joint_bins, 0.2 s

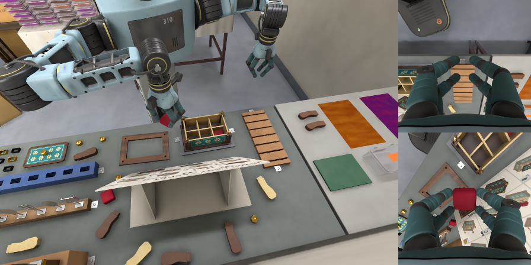R joints 98 40 -86 117 100 -96 49, 388 -102 210, -1 -1 -100, 87 49 -1, 38, tips 19 -27 130, 19 27 131, -19 27 131, -19 -27 131. L joints 121 98 -110 137 -85 100 112, 314 341 180, 0 -1 -100, 31 95 -1, 15, tips 19 16 131, 19 -16 131, -19 -16 131, -19 16 131. Torso joints 673. Base. Camera 786 -194 691, -50 27 -82, 47 88 -1

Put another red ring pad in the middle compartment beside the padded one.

122 89 127 98 119 130 79 54 128 128 128 128 128 128 128 128 128 128 128 128 128 128 128 128 128 128 128 35 128 128 128 128 128 128 128 128 128 128 128 128 128 128 128 128
